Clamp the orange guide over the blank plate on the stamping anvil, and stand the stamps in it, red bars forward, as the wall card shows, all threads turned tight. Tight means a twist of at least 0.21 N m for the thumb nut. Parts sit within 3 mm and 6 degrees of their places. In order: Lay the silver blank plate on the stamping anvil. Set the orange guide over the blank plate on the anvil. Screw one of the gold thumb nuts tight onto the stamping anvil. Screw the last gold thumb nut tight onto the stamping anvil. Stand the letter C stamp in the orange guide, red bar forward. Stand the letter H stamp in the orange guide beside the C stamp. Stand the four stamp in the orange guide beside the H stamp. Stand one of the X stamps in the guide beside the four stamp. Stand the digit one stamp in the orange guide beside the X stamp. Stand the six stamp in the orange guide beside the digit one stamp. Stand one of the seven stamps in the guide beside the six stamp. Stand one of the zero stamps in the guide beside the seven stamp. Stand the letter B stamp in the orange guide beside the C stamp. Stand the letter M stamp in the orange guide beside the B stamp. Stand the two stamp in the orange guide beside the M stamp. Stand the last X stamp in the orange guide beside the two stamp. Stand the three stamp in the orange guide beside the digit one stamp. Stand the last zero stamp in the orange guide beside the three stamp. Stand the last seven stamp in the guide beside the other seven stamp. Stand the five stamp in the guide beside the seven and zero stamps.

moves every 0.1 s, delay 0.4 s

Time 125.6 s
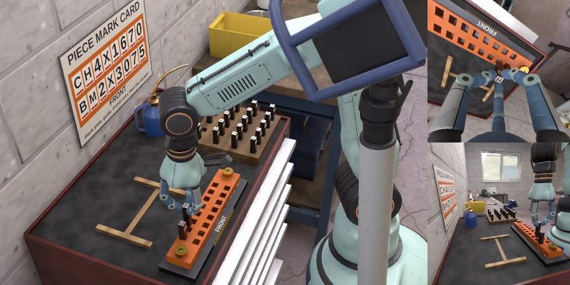C539 R484700443501600500463500407012t500487645i513507646m487507647e562602453

R501501501499499502500m510498495
R502504501498497504500
R503507501
R501510500
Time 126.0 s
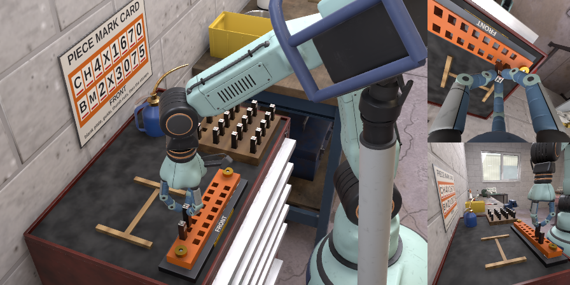C539 R484700443501600500463500407012t500487645i513507646m487507646e562602453

R500512499
R500511500m510498496
R500508500
R500505500
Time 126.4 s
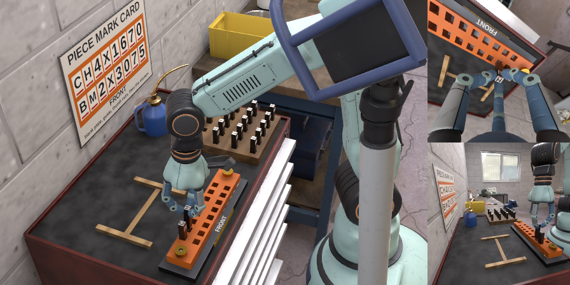C539 R485702444497600498465497406012t500487645i513507646m487507646e564601453

R500503500t500501499
hold
hold
hold
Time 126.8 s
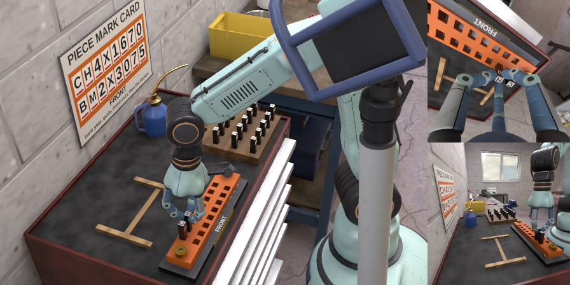C539 R484707444497600498465497406012t500487645i513507646m487508646e562602453

Rt500501500i495499498m505499498
R500500500500499500500t500500501i499500500m501500500
R500499500t500498500i502501500m498501500
R500497500500501500500t500497500
R500491501
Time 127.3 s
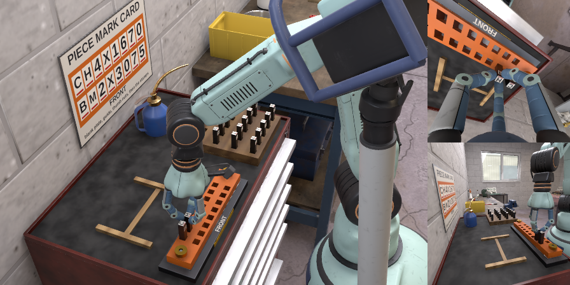C539 R484707444497600498465497406012t500487645i513507646m487508646e561602453

R502486505t500499500
R507488517i501501500
R512493530t500499500m499501500
R516497541t500498501
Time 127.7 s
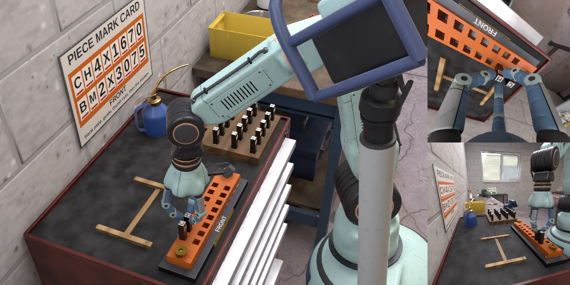C539 R484706444497600498465497406017t500485646i515508647m485508647e562602453

R518500548
R519500552501500499500
R520501551
R520501550502501499500
